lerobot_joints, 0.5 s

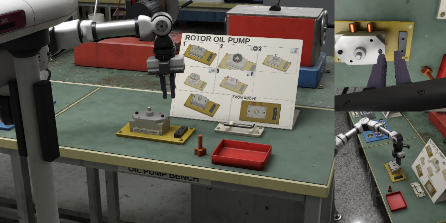R joints -36 100 84 97 78 90 98, 751 -136 985, 2 -8 -100, 35 -93 8, 15. Torso joints 627. Base. Camera -720 -910 1552, 83 44 -35, 46 -89 -2
{"j1.pos": -36.1, "j2.pos": 100.2, "j3.pos": 84.5, "j4.pos": 97.0, "j5.pos": 78.2, "j6.pos": 89.8, "j7.pos": 97.6, "grip.pos": 13, "t1.pos": 627.2, "forward.pos": 0.0, "left.pos": 0.0, "turn_left.pos": 0.0}

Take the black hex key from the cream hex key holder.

{"j1.pos": -24.9, "j2.pos": 101.3, "j3.pos": 87.4, "j4.pos": 95.9, "j5.pos": 87.2, "j6.pos": 79.0, "j7.pos": 55.4, "grip.pos": 13, "t1.pos": 625.6, "forward.pos": 0.0, "left.pos": 0.1, "turn_left.pos": 0.0}
